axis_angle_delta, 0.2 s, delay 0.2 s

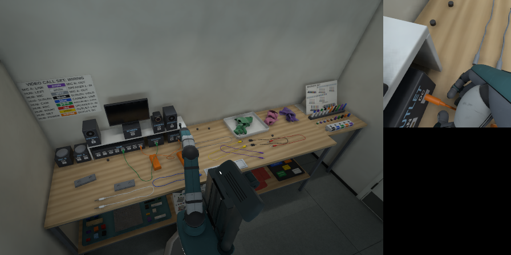R -61 -695 55, 50 -53 -68, -82 -3 -57, 15, tips 16 26 106, 17 68 108, 7 43 72. Base. Camera 294 497 1282, -27 -70 -66, -94 34 3

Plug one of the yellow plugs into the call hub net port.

position: 0.0 4.2 3.6; rotation: 0.63 -0.33 -0.70 0.7; gripper: 1.4; thumb: 0.0 0.0 0.0; index: 0.0 0.0 0.0; middle: 0.0 0.0 0.2
base: 0.0 0.0 0.0
